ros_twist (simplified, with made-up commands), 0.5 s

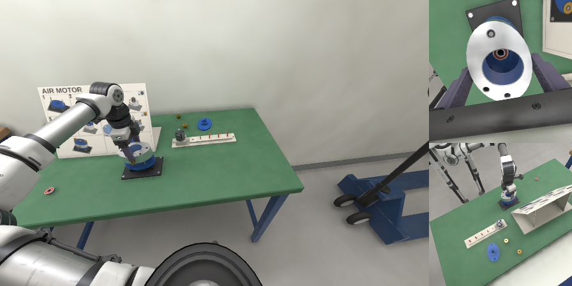R 716 226 120, 0 1 -100, 100 -2 0, 84. Camera 252 -13 547, 72 -12 -69, -16 -99 0

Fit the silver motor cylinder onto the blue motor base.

twist: {linear: {x: 0.000, y: -0.001, z: -0.028}, angular: {x: 0.00, y: 0.00, z: 0.00}}
gripper: {position: 0.074}
